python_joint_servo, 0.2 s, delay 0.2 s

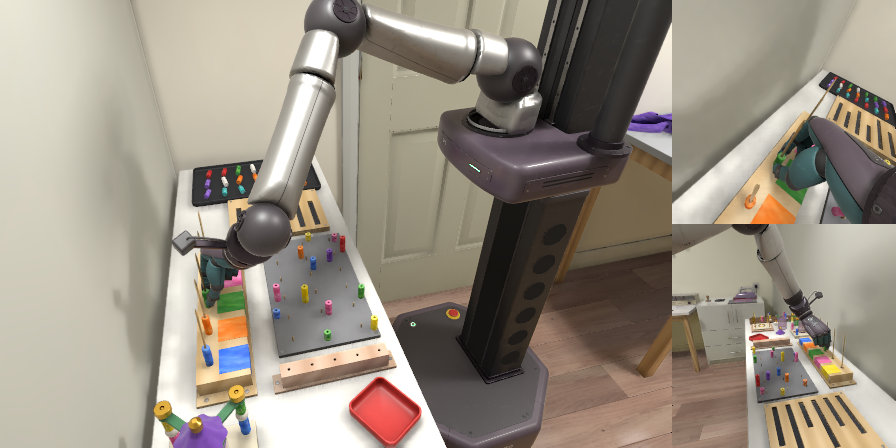R joints 3 73 41 75 84 -70 -22, 677 100 52, 33 7 -94, 20 -98 0, 2, tips 15 33 124, 16 57 126, 7 44 64, -10 42 58, -22 41 53. Torso joints 755. Base. Camera 614 699 611, -23 -78 -59, -96 29 -1
arm.servo_j([0.054, 1.282, 0.710, 1.300, 1.463, -1.222, -0.390])
arm.gripper.move(0.002)
arm.move_thumb(0.015, 0.033, 0.124)
arm.move_index(0.016, 0.057, 0.126)
arm.move_middle(0.007, 0.044, 0.064)
arm.move_ring(-0.010, 0.042, 0.058)
arm.move_little(-0.022, 0.041, 0.053)
torso.move(0.755)
base.move(0.000, 0.000, 0.000)

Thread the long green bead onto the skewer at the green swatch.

arm.gripper.move(0.016)
arm.move_thumb(0.015, 0.024, 0.124)
arm.move_index(0.015, 0.068, 0.125)
arm.move_middle(0.007, 0.045, 0.067)
arm.move_ring(-0.010, 0.041, 0.060)
arm.move_little(-0.022, 0.041, 0.055)
